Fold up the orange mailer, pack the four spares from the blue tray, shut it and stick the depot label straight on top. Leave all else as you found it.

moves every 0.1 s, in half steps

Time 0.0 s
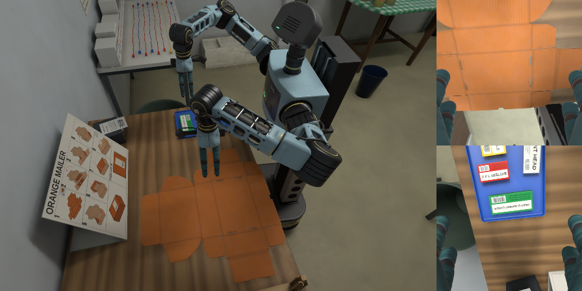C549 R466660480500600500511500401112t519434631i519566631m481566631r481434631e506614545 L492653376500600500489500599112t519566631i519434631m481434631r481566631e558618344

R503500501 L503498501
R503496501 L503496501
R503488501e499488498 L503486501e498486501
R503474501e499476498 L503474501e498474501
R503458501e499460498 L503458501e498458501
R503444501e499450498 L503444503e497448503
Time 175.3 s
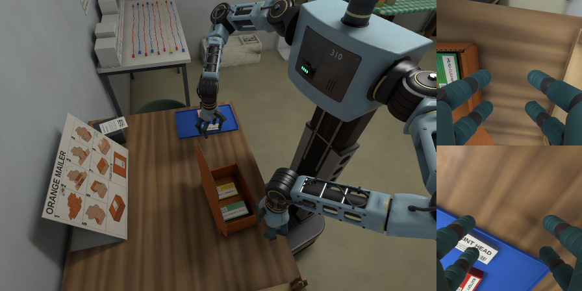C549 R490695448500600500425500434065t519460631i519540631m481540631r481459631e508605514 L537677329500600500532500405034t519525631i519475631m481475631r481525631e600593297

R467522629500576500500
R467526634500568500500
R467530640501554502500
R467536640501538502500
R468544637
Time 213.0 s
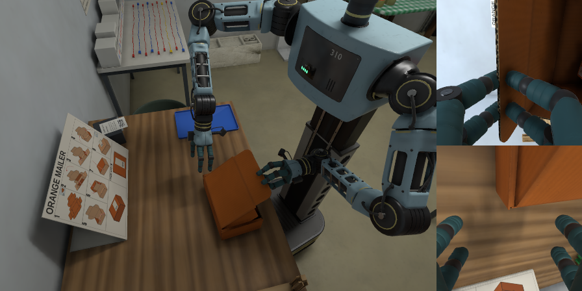C549 R482685392494592462533466412090t519447631i519553631m481553631r481447631e488591476 L536672366405504469504600501000t519504629i519490630m481489630r481503629e606635317

R472516349498498482500
R486528353497498486500
R500540361
R518558384498500494500e545568382
R535572410e550566399
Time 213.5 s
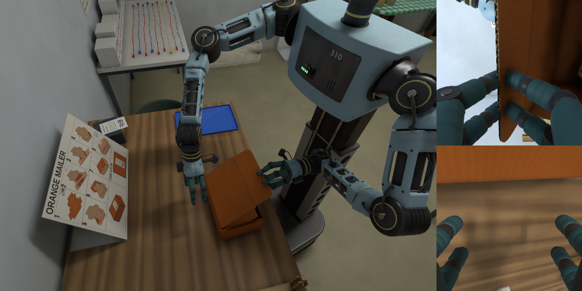C549 R479691364504593462531463412090t519447631i519553631m481553631r481447631e492602450 L536672366405504469504600501000t519504629i519490630m481489630r481503629e606635317

R543578439e549560420
R543574464
R538564487
R532550502
R521532506
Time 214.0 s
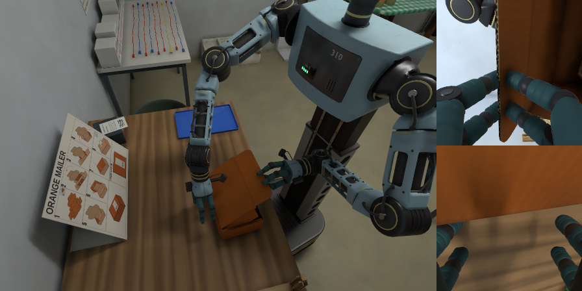C549 R487705356504592462530463412090t519447631i519553631m481553631r481447631e499611439 L536672366405504469504600501000t519504629i519490630m481489630r481503629e606635317

hold
R506506504
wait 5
L499498504
hold
hold
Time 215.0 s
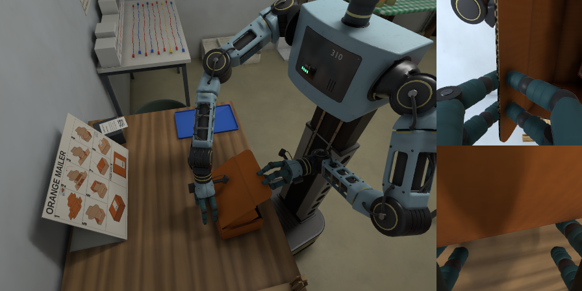C549 R488707356504592462530463412090t519447631i519553631m481553631r481447631e500613439 L536672366405504469504600501000t519504629i519490630m481489630r481503629e606635317

hold
L503508503495500516500
Rt500501500 L506516504490500533500
L504524505486500545500e497538547
L501530504483500550500e496544558
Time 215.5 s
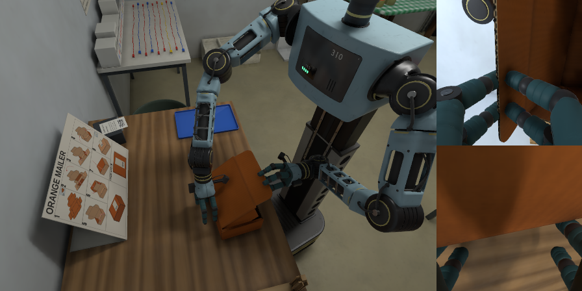C549 R488707356504592462530463412089t519447631i519553631m481553631r481447631e500613439 L537674366406487469488599496000t519503629i519490630m481489630r481503629e606638321

L499538503486500545500t500482489i500532478m500530480r500474482
L494544500487500538500e492540564
L487550498491500524500e496536558
L480554496496500512500e498528551
Rt500499499 L475554494500500500500
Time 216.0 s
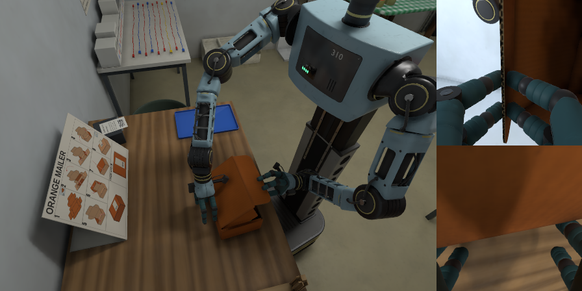C549 R488707356504592462530463412089t519447631i519553631m481553631r481447631e500613439 L535682366411466471467594490000t518503629i519491630m481490628r481503629e605646332

L470552491502500493500t500483490i500531480m500528483
L463548489
L461540490i500529481m500525485r500472479
Ri500501500 L479518494t500480488i500528483m500523487r500470478
Rt500500501 L503498501500498494500
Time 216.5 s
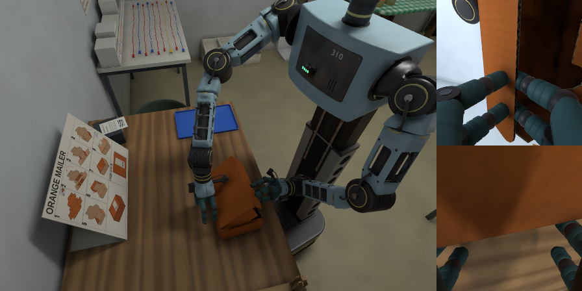C549 R488707356504592462530462412089t519447630i519552631m481553631r481447631e500613439 L531689364410467471468594491000t519505631i519492628m481493627r481506631e603648338

L517480507501498491500
L524468509503498489500t500479486i500527484m500522488r500468476
Ri500501500 L524458509503500491500
L523454507501500491500
L516464505
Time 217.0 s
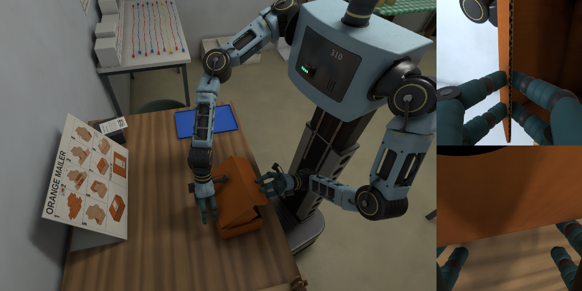C549 R488707356504592462530463412090t519447631i519553631m481553631r481447631e500613439 L535683365408473470475596492000t519504630i519492629m481492628r481504630e607646332

hold
hold
L503496501500500500500t500481488i500528483m500524486r500470477
L501498502
hold
L501500502501500497500t500485491i500522488m500519490r500476484
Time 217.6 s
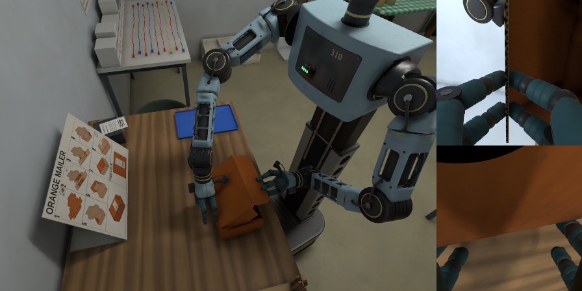C549 R488707356504592462530463412090t519447631i519553631m481553631r481447631e500613439 L535681366408474470476597492000t519504629i519491629m481491628r481504630e608645330

L503500503504500486500t500495498i500508497m500507498r500491496
L505500503508500474500t500501500i500499500m500499500r500501500
L508498504511500463500t500503500i500497500m500497500r500503500e514478461
L508498504513502458500t500505500i500495500m500495500r500505500
L508496504514502455500t500519501i500482501m500481501r500521500
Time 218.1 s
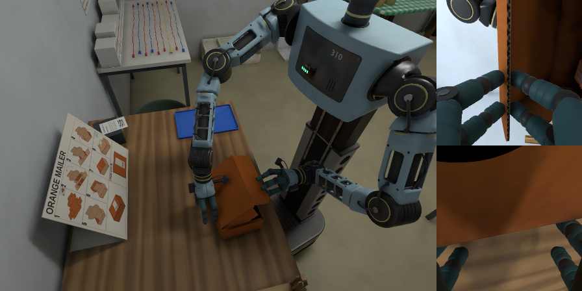C549 R488707356504592462530463412090t519447631i519553631m481553631r481447631e500613439 L536682366405492468493600497004t519507630i519487630m481488629r481507630e610642325

L506496504514502455500t500526501i500469500m500470501r500528500
L506496504514500455500t500523501r500523500
Ri500500499 L506494504514500455500i500486500m500486500
L508492504517500450500i500499500m500497500
Rt500500499i500499500 L510492505519500443500i500505501m500504501e506468466
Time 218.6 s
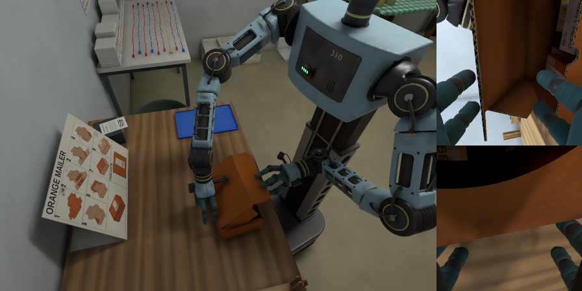C549 R488707356504592462530463412090t519447631i519553631m481553631r481447631e500613439 L537682366408526469524597508059t519535631i519460631m481460630r481534631e614637319

L513490506521500438500
L513488506520502434500
L513486506522502434500m500502500
L511486507522502434500i500502500
L509484508522500434500m500502500e462480481
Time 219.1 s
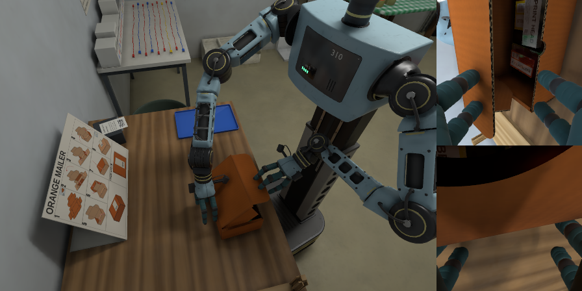C549 R488707356504592462530463412089t519447630i519553631m481553631r481447631e500613439 L539681366428566476562575521055t519535631i519464631m481464631r481535631e613631313

Rt499500501i500501500 L506484506522500434500i500502500e451482485
L506484506521500432500
L499482504521500432500i500502500
L482474496521500430500
Rt501500500 L460466488523500429500
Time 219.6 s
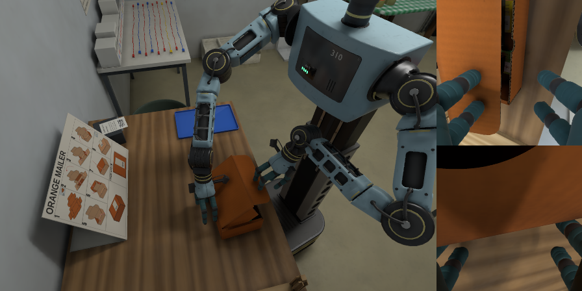C549 R488707356504592462530463412090t518447631i519553631m481553631r481447631e500613439 L540678367465593488588537529054t519535631i519465631m481465631r481535631e603628311

L446464484523500431500m500499500
L438470485521500438500i500499500
L431488483516500454500
L428506482i500497500
L444514485i500495501
